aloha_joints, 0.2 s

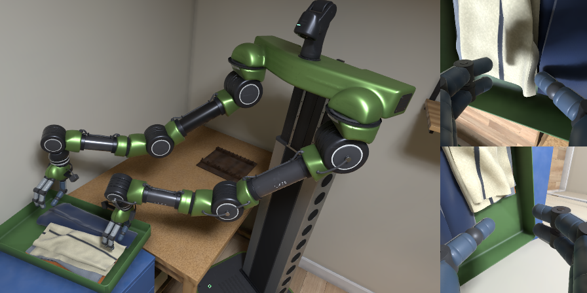R joints 14 51 52 -3 -106 -50, 783 -341 161, 48 34 -81, 67 46 59, 40, tips 0 -29 145, 12 28 147, -12 28 147. L joints -36 43 54 18 -99 71, 617 -151 69, 36 16 -92, -76 -53 -39, 45, tips 0 32 145, 12 -30 146, -12 -30 146. Torso joints 609. Base. Camera 798 576 939, -54 -66 -52, -82 56 13
[-0.629, 0.746, 0.944, 0.307, -1.726, 1.238, 0.36, 0.000, 0.032, 0.145, 0.012, -0.030, 0.146, -0.012, -0.030, 0.146, 0.247, 0.893, 0.905, -0.055, -1.842, -0.867, 0.32, 0.000, -0.029, 0.145, 0.012, 0.028, 0.147, -0.012, 0.028, 0.147, 0.609, 0.000, 0.000, 0.000]

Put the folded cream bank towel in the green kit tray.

[-0.631, 0.742, 0.952, 0.308, -1.729, 1.241, 0.36, 0.000, 0.033, 0.145, 0.012, -0.031, 0.146, -0.012, -0.031, 0.146, 0.247, 0.893, 0.905, -0.055, -1.842, -0.867, 0.32, 0.000, -0.029, 0.145, 0.012, 0.028, 0.147, -0.012, 0.029, 0.147, 0.609, 0.000, 0.000, 0.000]
